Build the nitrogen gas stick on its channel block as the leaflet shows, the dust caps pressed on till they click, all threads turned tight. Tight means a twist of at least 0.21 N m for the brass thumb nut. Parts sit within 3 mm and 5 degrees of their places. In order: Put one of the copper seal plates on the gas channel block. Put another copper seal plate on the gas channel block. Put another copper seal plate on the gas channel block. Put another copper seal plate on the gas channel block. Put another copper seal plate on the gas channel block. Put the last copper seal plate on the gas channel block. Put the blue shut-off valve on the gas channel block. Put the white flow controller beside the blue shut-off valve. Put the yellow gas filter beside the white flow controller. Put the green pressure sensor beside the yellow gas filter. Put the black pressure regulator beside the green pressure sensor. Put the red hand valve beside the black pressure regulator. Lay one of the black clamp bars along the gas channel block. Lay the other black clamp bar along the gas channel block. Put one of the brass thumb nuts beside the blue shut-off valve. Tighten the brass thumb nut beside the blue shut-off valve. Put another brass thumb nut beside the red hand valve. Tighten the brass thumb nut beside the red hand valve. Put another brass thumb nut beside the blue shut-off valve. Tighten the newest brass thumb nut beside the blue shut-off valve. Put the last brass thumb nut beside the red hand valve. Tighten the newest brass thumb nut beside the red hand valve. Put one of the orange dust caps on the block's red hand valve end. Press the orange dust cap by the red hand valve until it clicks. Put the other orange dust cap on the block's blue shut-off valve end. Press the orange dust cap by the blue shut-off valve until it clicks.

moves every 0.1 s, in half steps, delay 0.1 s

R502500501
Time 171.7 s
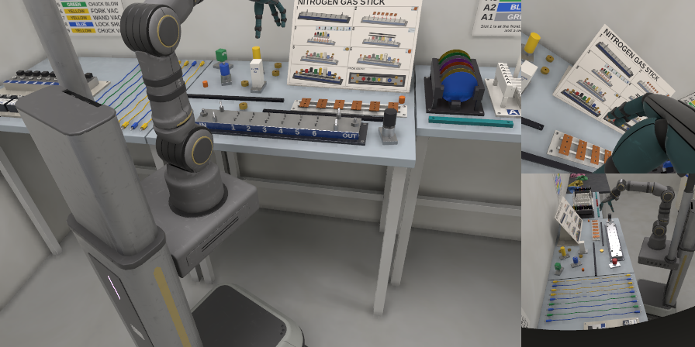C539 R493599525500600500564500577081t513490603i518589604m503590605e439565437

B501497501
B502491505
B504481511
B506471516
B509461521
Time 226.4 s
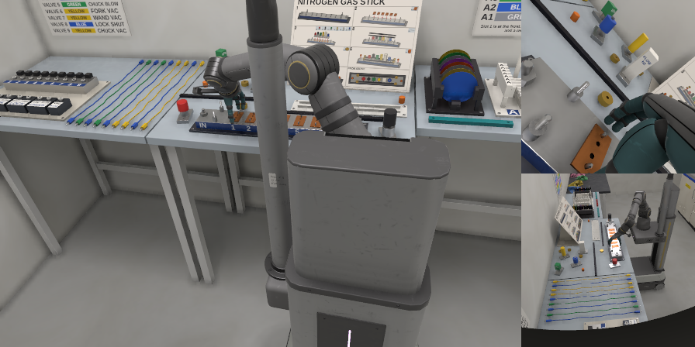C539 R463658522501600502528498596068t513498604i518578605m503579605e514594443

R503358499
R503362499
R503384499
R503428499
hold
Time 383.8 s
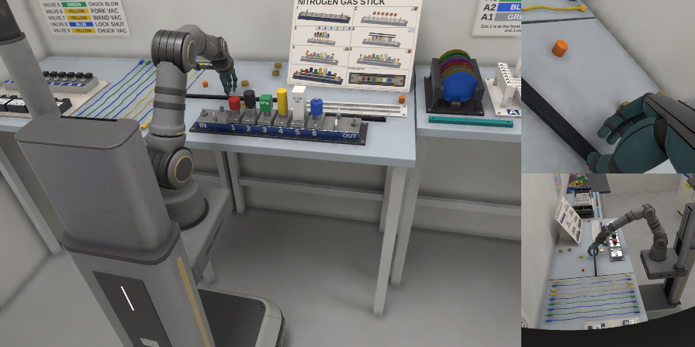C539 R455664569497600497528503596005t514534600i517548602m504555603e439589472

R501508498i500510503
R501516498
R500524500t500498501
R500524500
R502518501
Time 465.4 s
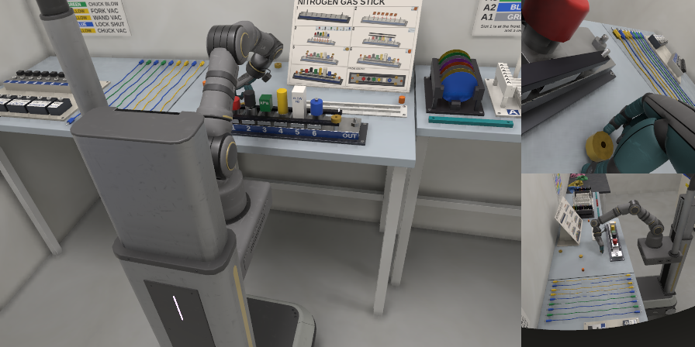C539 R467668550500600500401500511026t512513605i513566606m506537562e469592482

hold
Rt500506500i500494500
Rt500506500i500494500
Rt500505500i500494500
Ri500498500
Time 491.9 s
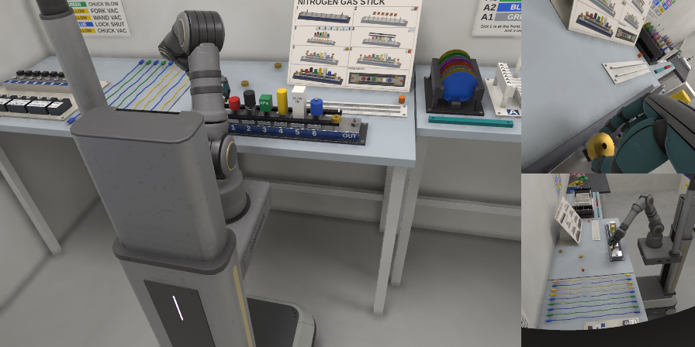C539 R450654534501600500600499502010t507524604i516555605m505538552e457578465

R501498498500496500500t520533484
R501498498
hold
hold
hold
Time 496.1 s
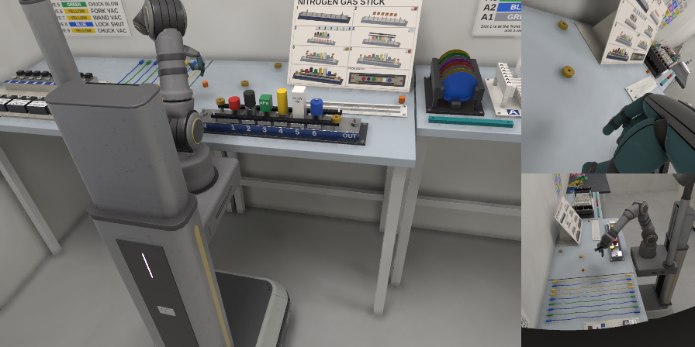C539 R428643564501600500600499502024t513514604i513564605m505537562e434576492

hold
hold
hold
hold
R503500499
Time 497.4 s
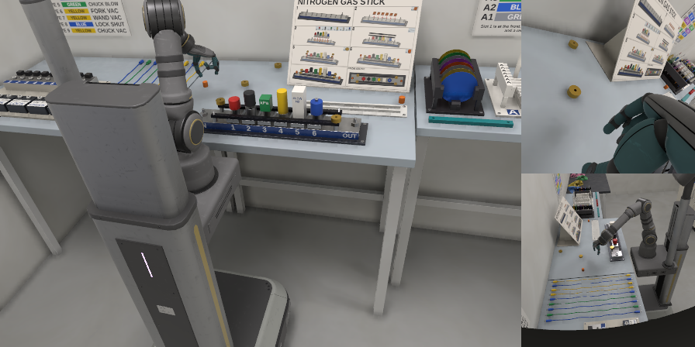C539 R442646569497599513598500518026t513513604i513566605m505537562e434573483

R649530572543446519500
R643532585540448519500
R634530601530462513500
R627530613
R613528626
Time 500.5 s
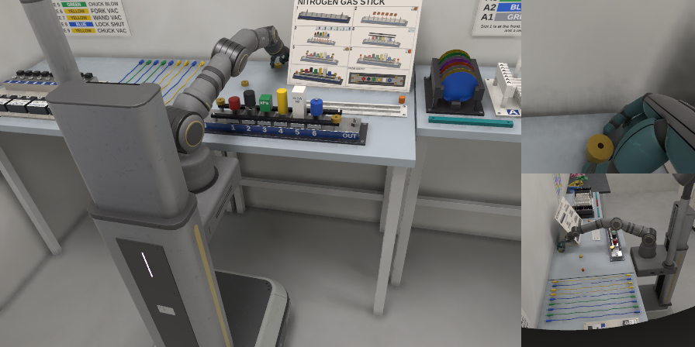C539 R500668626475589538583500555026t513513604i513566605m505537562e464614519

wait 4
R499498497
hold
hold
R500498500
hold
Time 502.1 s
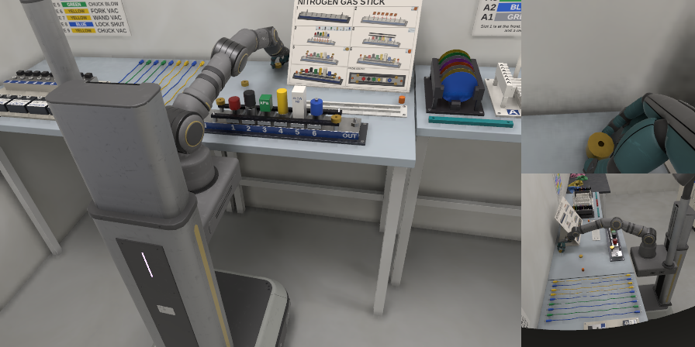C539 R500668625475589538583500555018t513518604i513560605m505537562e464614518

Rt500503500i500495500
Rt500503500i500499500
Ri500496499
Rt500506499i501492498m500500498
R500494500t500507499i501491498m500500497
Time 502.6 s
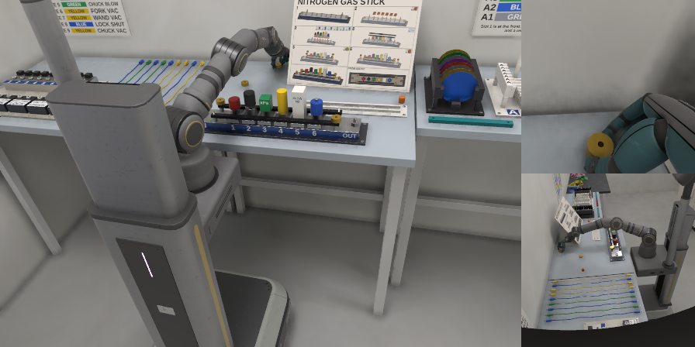C539 R500668625475589538583500555015t513520604i512557605m505537562e464613518

R500466500500502500500t501508498i502491498
R500430500t501509498i501492498m500500497
R501386498500506500500
R499360494500508500500m500500497
R495348475500510500500
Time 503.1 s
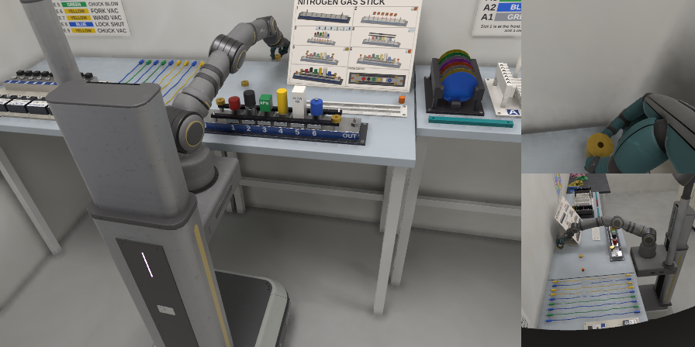C539 R500656626476589539584500554013t513520604i513556605m506537558e463611518

R489356452500510500500
R482388416500508500500m500500498
R475424385500508500500
R469462359500508500500
R466484345499508502500m500501498
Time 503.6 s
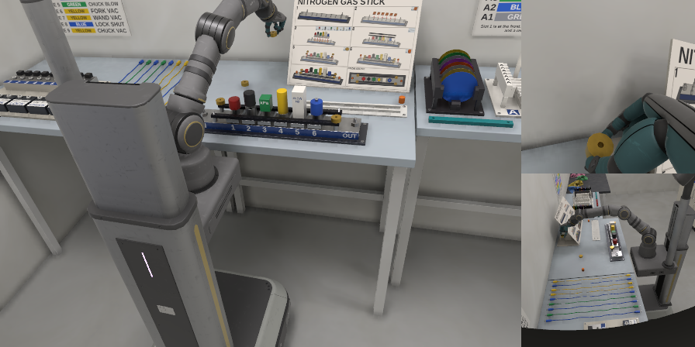C539 R496632612478589541588499548013t513520604i512556605m506537555e459592507

R464500337497510501500
R464504337497510501500
R470506336497510501500
R479506337499508502500
R502506338499508502500
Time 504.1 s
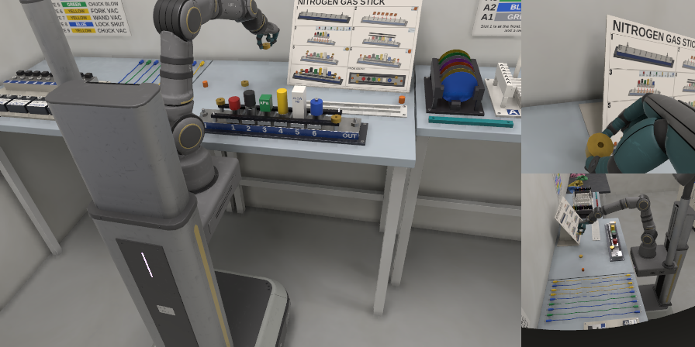C539 R490631578481589542591499542014t513520604i512556605m506538553e443573480

R524506341497508501500
R551506347497510501500
R573504354497510501500
R591504363499510502500
R606504373500508500500
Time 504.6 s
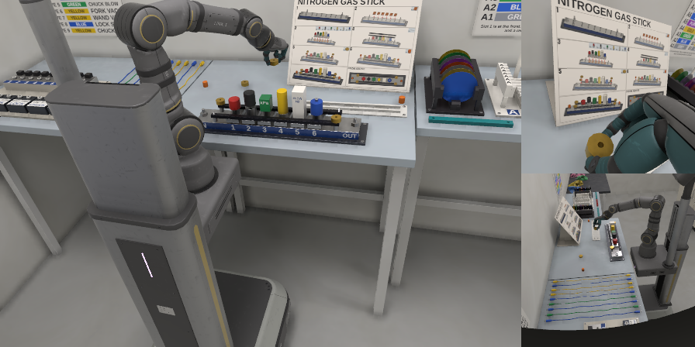C539 R497632546484589543593500536014t513520604i512556605m506538553e426571464

R615506382500508500500
R622506389498510499500
R625508391498510499500
R624514393498510499500
R617536400500510500500
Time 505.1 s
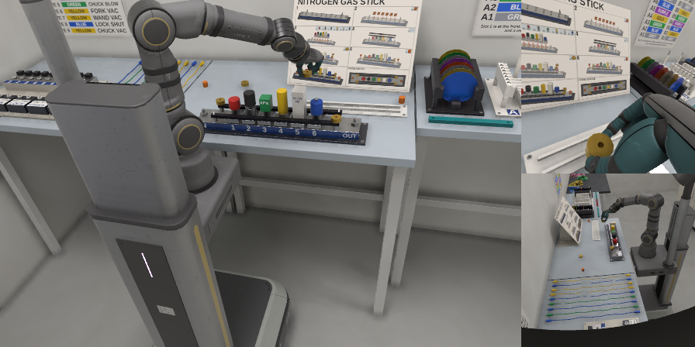C539 R521633522486589544596500530014t513520604i512556605m506538553e432571464

R605562411498510499500
R578582434498508499500
R548588460498506499500
R521568483500504500500
R506538494
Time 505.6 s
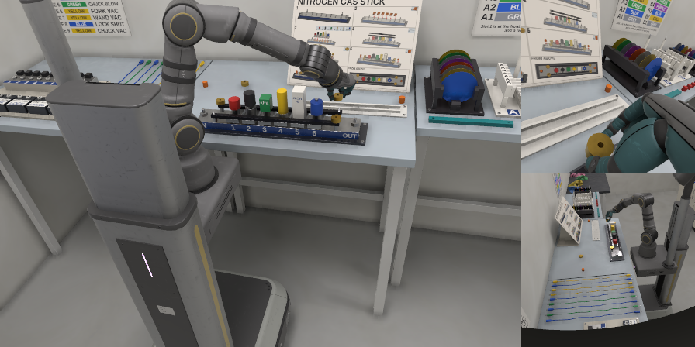C539 R539647507489589545597500524014t513520604i512556605m506538553e448573472

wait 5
R501500503
hold
R501500503
hold
hold
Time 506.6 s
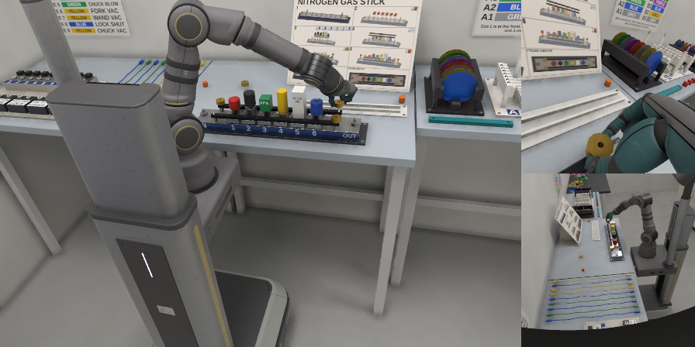C539 R539650507489589545597500523014t513520604i512556605m506538553e450574473

R501500503
R501504503
R502508504
R502510501
R502512501
R500512500
R501510503
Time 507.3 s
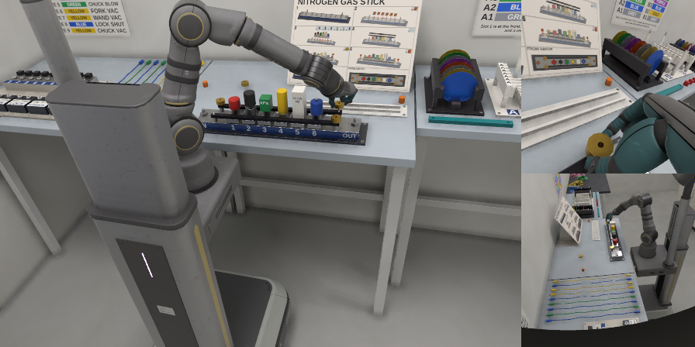C539 R540652507489589545597500523014t513520604i512556605m506538553e451574473

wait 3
Rt501505499i501495499
Rt500501500i500499500
Rt500499500i500501500
Rt500499500i500502500
Rt500498500i500502500
R500502500t500497500i500503500
Rt500493500i500507500m500499503
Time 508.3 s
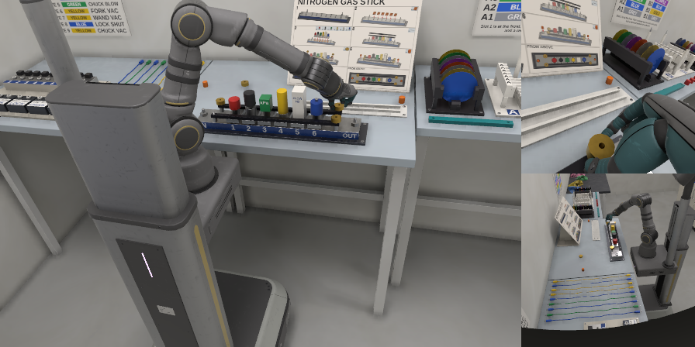C539 R539653507489589545597500524018t512518604i512558605m506538553e452574474

Rt500495500i500507500m500500505
Rt501497500m500500505
Rm500500505
Rm500499504
Rm500499504
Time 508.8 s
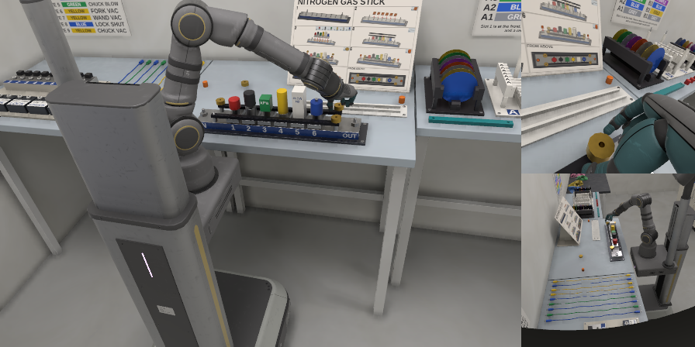C539 R539653507489589545597500523026t512513604i512566605m506537559e452574474

R501500503496500499500
R499500504483500496500
R498500506471500493500
R498498506462500492500
R498498506461500491500
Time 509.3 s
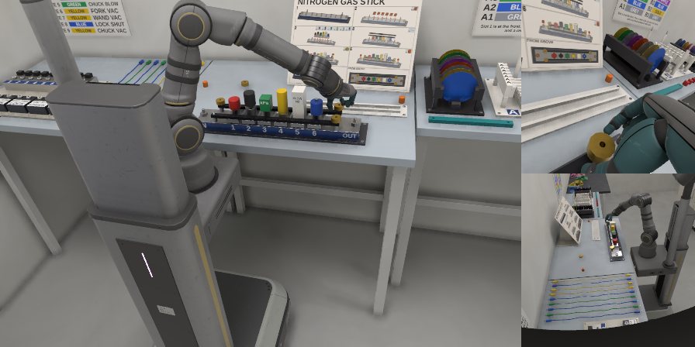C539 R539653507491593536597500524026t513513604i512566605m506536562e450574474

R498498506459500490500
R497500508459500490500
R497502508459500490500
R500500507465500491500
R502500504476500493500
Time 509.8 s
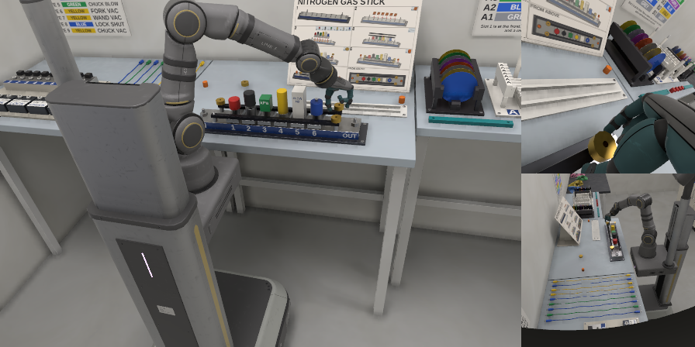C539 R539654507497599511597500523026t513513604i512566605m506536562e447573477

R502500501
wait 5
R500500500
hold
hold
R506494502
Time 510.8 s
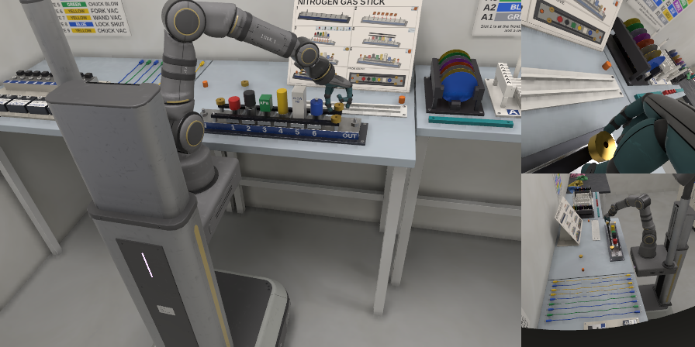C539 R539654507500600500597500523026t513513604i512566605m506536562e446573479

R513490506
R520490520
R523494534
R532500535
R543500526
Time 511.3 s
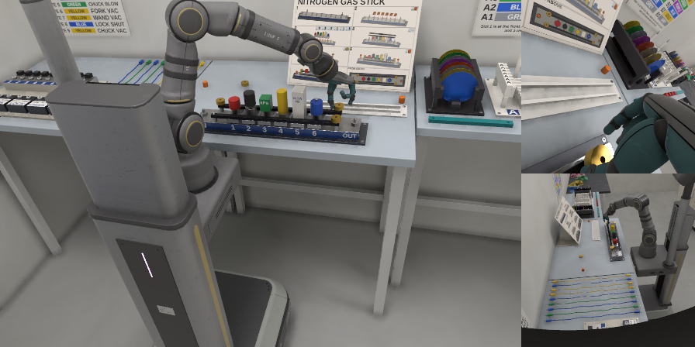C539 R542652511500600500597500524029t512510604i512566605m506536562e448574481

R551500503t501505500
R551500481t499507500
R533500457t497508500
R510500442t493507500
R475502450t492502500
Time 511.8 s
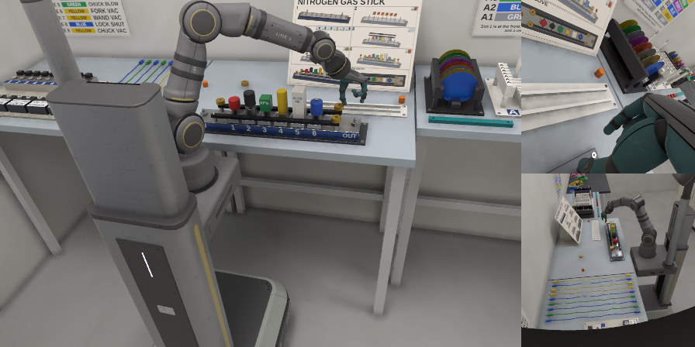C539 R550652510500600500597500523022t517516605i512566605m506536562e454577485

R454502472
R446500502500500500500t499497500
R453500527t501496500
R474500543t503496500
R497500551t505496500
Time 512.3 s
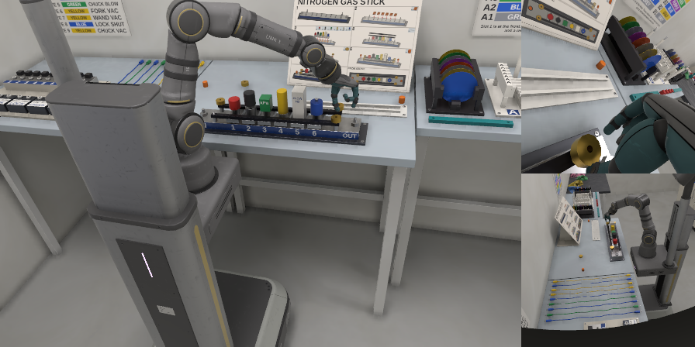C539 R542653507500600500597500523025t508513604i512566605m506536562e448574480

R524500543t506499500
R542500530t506501500
R553500504t504504500
R553500482t502507500
R535500458t499508500
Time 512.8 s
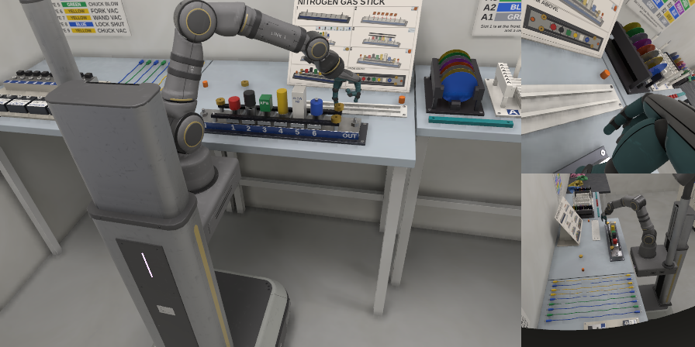C539 R547653513500600500597500523031t518508605i512566605m506536562e452576484

R510500445t495507500
R477502451t493503500
R454502472t491499500
R445502504t493495500
R452502526t496493500
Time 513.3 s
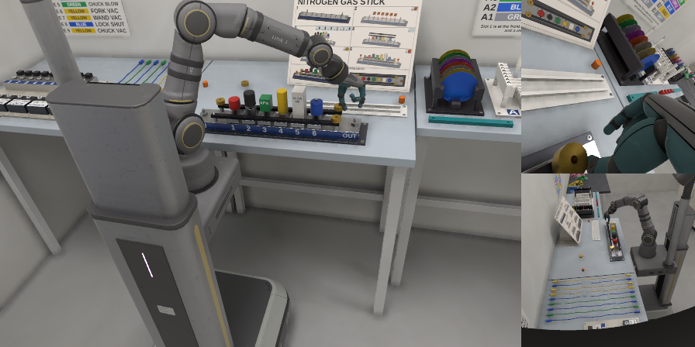C539 R546653504500600500597500523018t512521604i512566605m506536562e452575481

R474500543t499492501
R498500549t503493501
R523500544t505496501
R541502529t507500500
R552502505t507505500
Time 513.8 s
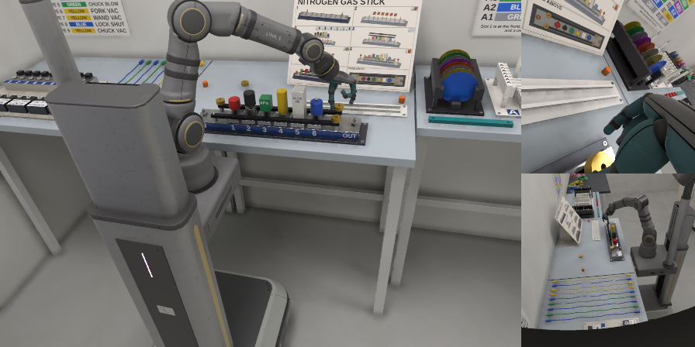C539 R543653512500600500597500523034t509505604i512566605m506536562e449575482

R553500482t505509500
R535500458t500512500
R512500443t495512500
R478502450t493507500
R455502470t491500500
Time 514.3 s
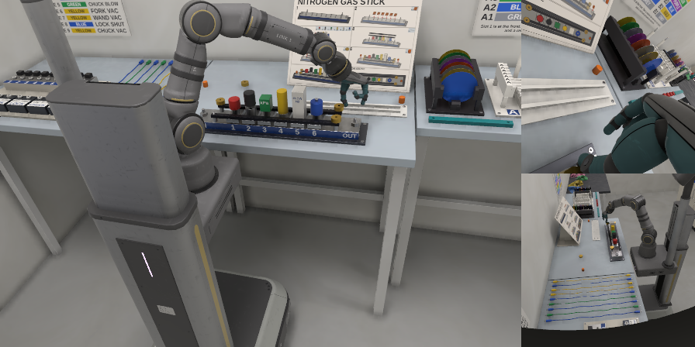C539 R550653507500600500597500523019t519519604i512566605m506536562e454577483

R446502502t493496500
R452502526t495492501
R471502543t499491501
R497500551t502492501
R523500544t506496501
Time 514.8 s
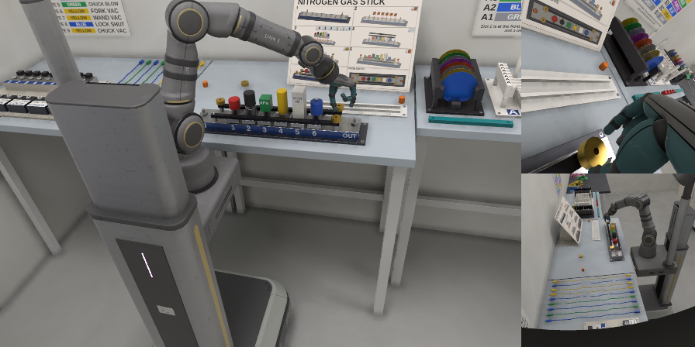C539 R541653508500600500597500523026t506513604i512566605m506536562e448574479

R542500530t507500501
R552502505t507505500
R553502482t504509500
R536500457t500511500
R512500443t495510500
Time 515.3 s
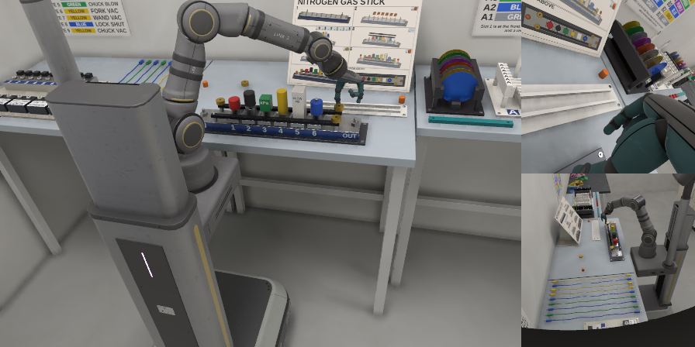C539 R549653512500600500597500523030t521509605i512566605m506536562e453577484

R478502450
R453502473t491500500
R445502504t493496500
R451502527t496493500
R474502543t500492500
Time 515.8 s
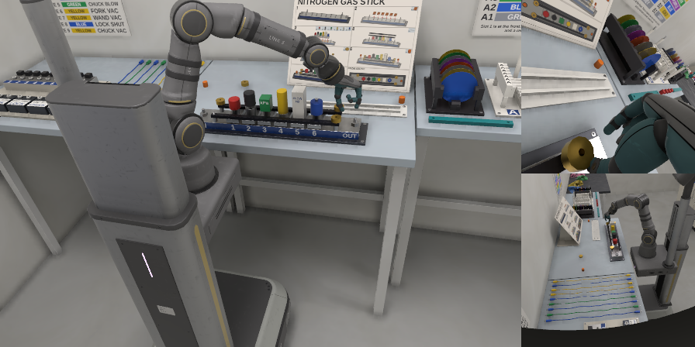C539 R544653505500600500597500523019t509520604i512566605m506536562e450575479

R493502546t503493501
R496502521t506496501
R484504492t507500501
R481502478t506503500
Rt503503500
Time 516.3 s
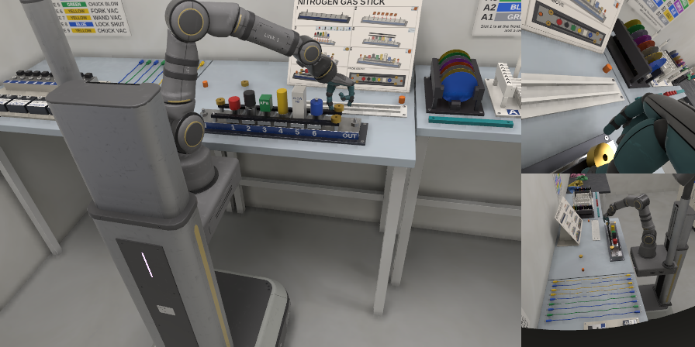C539 R540654509500600500597500523029t512510605i512566605m506536562e448574480

R497500493t500503500
hold
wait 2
R500498500
R502496504
R508496524
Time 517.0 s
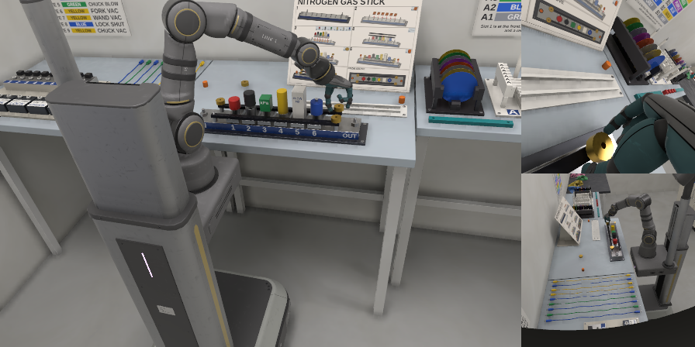C539 R539654507500600500597500523025t513513605i512566605m506536562e446573478

R518498545
R538500552
R556500535
R564500502
R558500471
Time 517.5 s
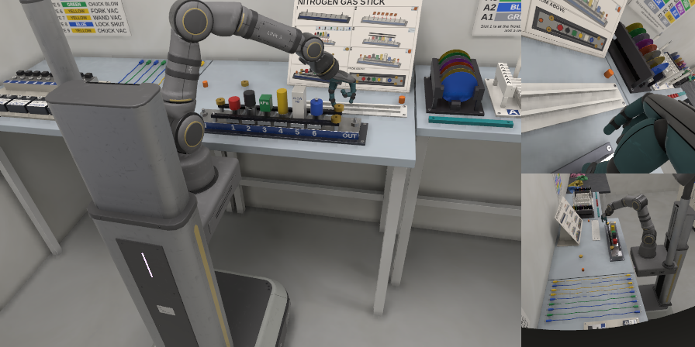C539 R544653514500600500597500523025t513513605i512566605m506536562e451576483

R530500448
R500500438
R469498453
R449500476
R445500507
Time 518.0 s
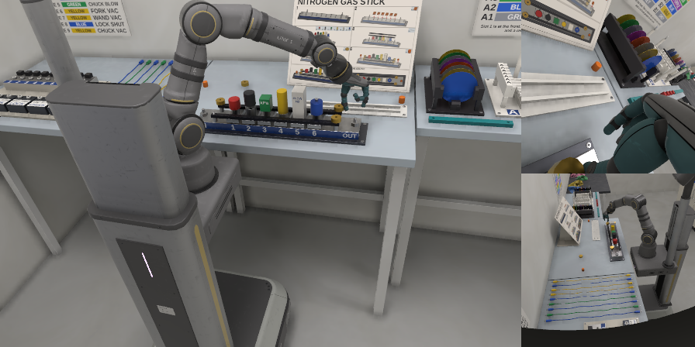C539 R549653505500600500597500523024t513514604i512566605m506536562e454576481

R451500523t501498500
R463502523
R473502516500496500500t504498500
R485504504499470502500
R493502500499442502500t500501500e517500463
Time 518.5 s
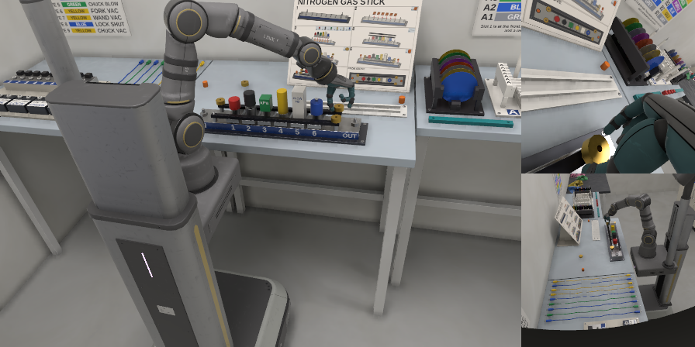C539 R540654507500600500597500524026t513512604i512566605m506536562e447573478

R498502499499414502500
R503498499500398500500
R502496501503384499500e559518472
R502496504503378499500
R502498504503376499500
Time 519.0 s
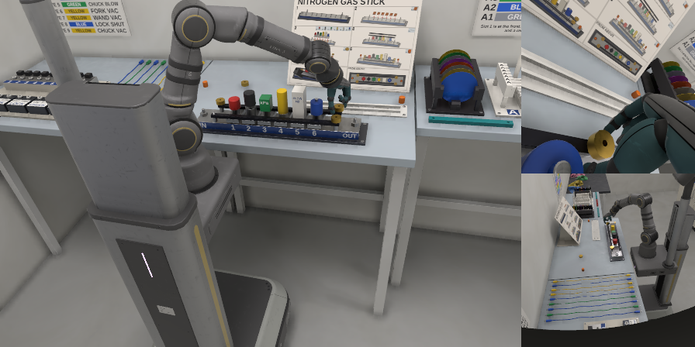C539 R539654507499600498570502572025t513513604i512566605m506536562e453575472

R501498503503378499500
R502500501502378501500
R500500500502378501500
R501502498500378500500
R500500500500378500500
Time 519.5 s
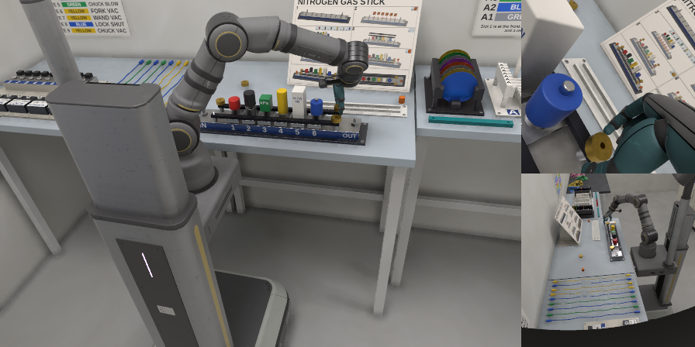C539 R539654507500600500489500599025t513513604i512566605m506536562e471584470

R498500499500398500500
R499500502499434502500
hold
hold
hold
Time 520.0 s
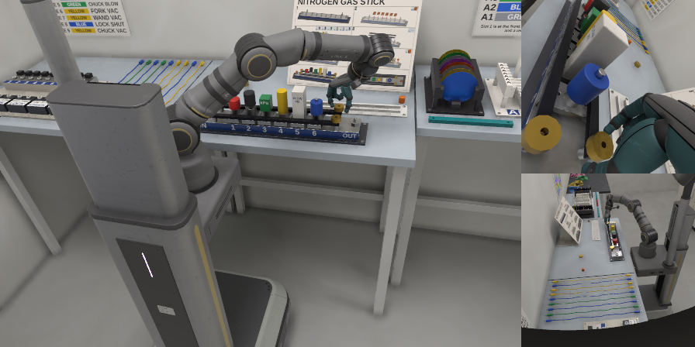C539 R539654507500600500432500573025t513513604i512566605m506536562e484597473

hold
Rt500505500i501494500
hold
Ri500494500
Rt500504500i500495500
Rt500504500i500495500
